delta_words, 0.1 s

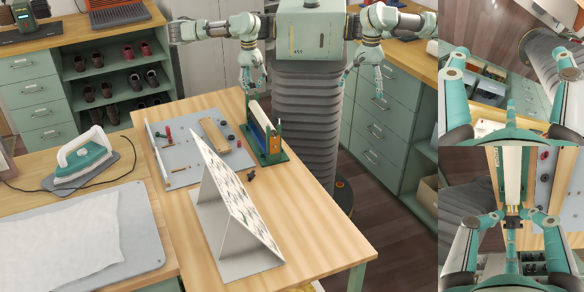R 62 772 1441, 3 100 -4, -96 4 29, 32, tips 0 -22 148, 23 12 148, -20 12 147. L 449 721 1283, 0 100 0, -97 0 23, 142, tips 0 82 147, 71 -41 147, -71 -41 147. Base. Camera 1875, -5 59 80, 100 9 0

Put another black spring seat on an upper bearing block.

R down 18 tipaway 0 close 15t500502499i498499499m503498499 L right 0 B500500500
